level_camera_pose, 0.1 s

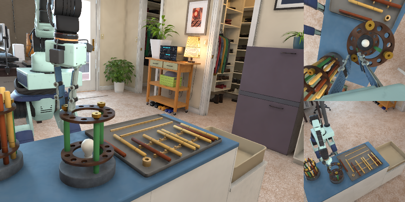R -247 193 643, -5 100 7, 96 7 -26, 24. Base. Camera 1131, 2 25 97, 100 -7 0
R438548411495600507596507474024 B500500500

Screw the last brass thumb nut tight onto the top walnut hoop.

R438548410494600506572508432000
